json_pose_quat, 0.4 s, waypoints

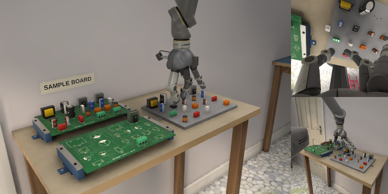R 467 -240 83, 0 0 -100, -44 -90 1, 28, tips 0 -27 176, 30 125 157, 0 24 178, -30 123 159. Base. Camera 395 658 404, 21 -92 -34, -98 -21 -2
{"arm": {"position": [0.467, -0.240, 0.083], "rotation": [0.003, 0.974, -0.228, 0.000], "gripper": 0.028, "thumb": [0.000, -0.027, 0.176], "index": [0.030, 0.125, 0.157], "middle": [0.000, 0.024, 0.178], "ring": [-0.030, 0.123, 0.159]}, "base": [0.000, 0.000, 0.000]}

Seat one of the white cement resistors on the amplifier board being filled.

{"arm": {"position": [0.451, -0.287, 0.054], "rotation": [-0.001, 0.942, -0.335, -0.001], "ring": [-0.030, 0.125, 0.156]}}
